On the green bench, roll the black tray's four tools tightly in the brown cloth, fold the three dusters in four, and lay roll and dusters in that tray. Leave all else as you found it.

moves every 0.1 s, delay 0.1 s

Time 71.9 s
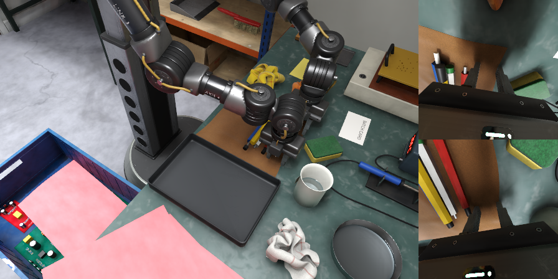C552 R549679376505600507582500442036e474612400 L570679405495600493582500443036e551599473

R496502502 L497501502
R497502502500500500493 L497501502500500500493
R496502502 L497501502
R497502502501500501494 L498501502500500500494
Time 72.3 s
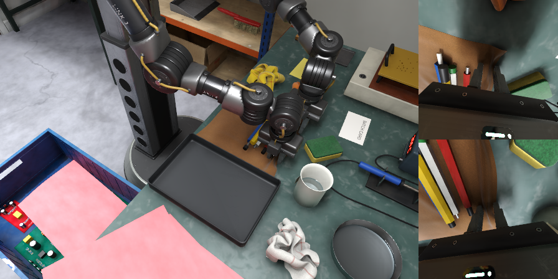C552 R548679377506600506582499442022e473613401 L569679405495600492582499442022e550600474

R497502502501500501500 L498501502
R497502502500500500494 L498501502501500500494
R496502502 L497501503
R496502502500500500497 L497501502500500501497
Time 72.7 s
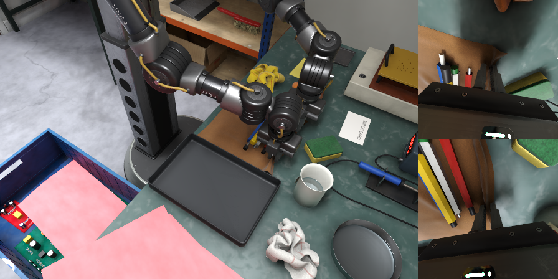C552 R547679377505600507582499442011e472613402 L568679406496600493582500442011e549601475

R496502502 L497501502
R497502502500500501497 L498501502500500500497
R496502502 L498501502
R497502502 L498501502
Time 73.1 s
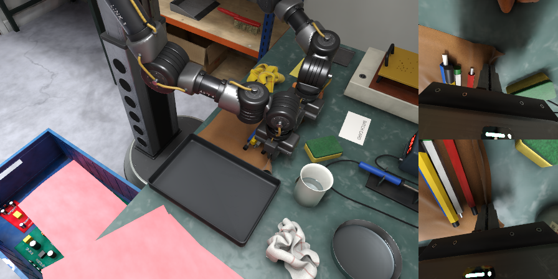C552 R546679378505600506582499442002e471614402 L567679407495600493582500442002e549602475

R497502502 L498501502
hold
hold
hold
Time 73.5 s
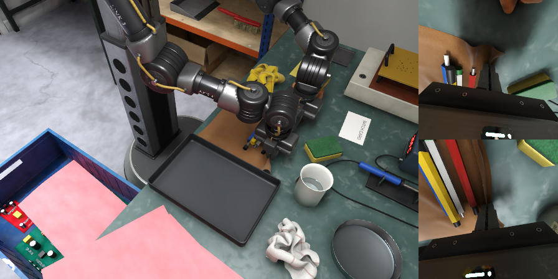C552 R545679378505600506582499442002e470614402 L566679407495600493582499442002e548602476

R498498501 L499497501
R498494501 L499493502
R499491501 L499490501
R499490501 L498489501
R498489501500500499500 L497490501499500499500
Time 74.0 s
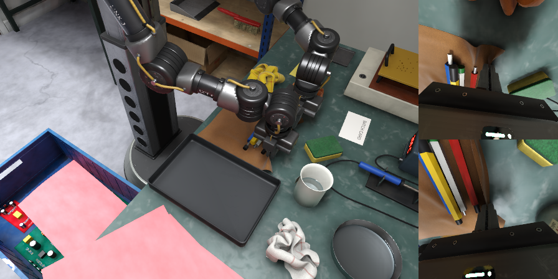C552 R545677379505600507582500442002e470614403 L566677408495600493582500442002e548603476

R496489502499500498500 L496490502499500498500
R495489503498500497500 L495490504498500497500
R494490504498500497500 L494489504498500497500
R493491505498500497500 L493491505498500497500
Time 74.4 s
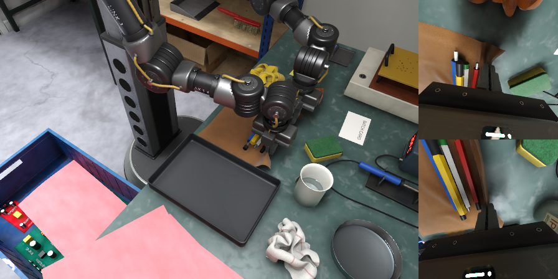C552 R543672380508600505582496442002e465616405 L564672409499600490582496442002e544606479

R493492505497500496500 L493492505498500496500
R492493505497500496500 L492494506498500496500
R492494505498500496500 L492494505497500496500
R492496505497500496500 L492495506497500496500
